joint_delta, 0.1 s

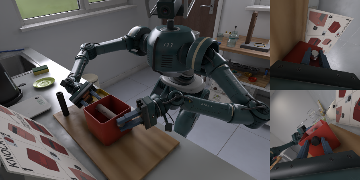R joints 88 29 -100 74 10 46 -79, 549 43 95, -1 100 -2, 90 0 -43, 41. L joints 38 61 -39 125 16 -39 -32, 552 212 93, 93 -33 -14, 16 1 99, 26. Torso joints 247. Base. Camera 806 594 512, -55 -65 -53, -73 68 -7

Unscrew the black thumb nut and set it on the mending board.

R512501480508528494524481 L463490518499431527524488 B500500500
